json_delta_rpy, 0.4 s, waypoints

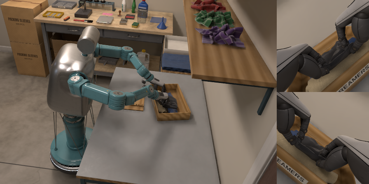R 677 -128 863, 16 24 -96, 96 19 21, 3, tips 16 36 124, 21 53 125, 4 56 124. L 668 -30 863, 19 -22 -96, -98 3 -20, 3, tips 15 -38 124, 21 -54 126, 4 -57 125. Base. Camera 404 -1485 1960, 6 80 -59, 100 -2 6

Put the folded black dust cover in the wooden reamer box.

{"right": {"position": {"x": -3.4, "y": 0.1, "z": 4.2}, "rotation": {"roll": -0.4, "pitch": 4.4, "yaw": -0.1}, "grip": 0.21, "thumb": {"thumb_x": -0.3, "thumb_y": -6.9, "thumb_z": 0.1}, "index": {"index_x": 0.2, "index_y": 12.9, "index_z": -0.2}, "middle": {"middle_x": 0.0, "middle_y": 8.5, "middle_z": 0.6}}, "left": {"position": {"x": -4.4, "y": -0.4, "z": 4.0}, "rotation": {"roll": -0.4, "pitch": 4.1, "yaw": -0.4}, "grip": 0.21, "thumb": {"thumb_x": 0.2, "thumb_y": 8.4, "thumb_z": 0.2}, "index": {"index_x": 0.2, "index_y": -10.9, "index_z": -0.9}, "middle": {"middle_x": 0.0, "middle_y": -7.9, "middle_z": 0.6}}, "base": {"forward": 0.0, "left": -0.1, "turn_left": 0.0}}
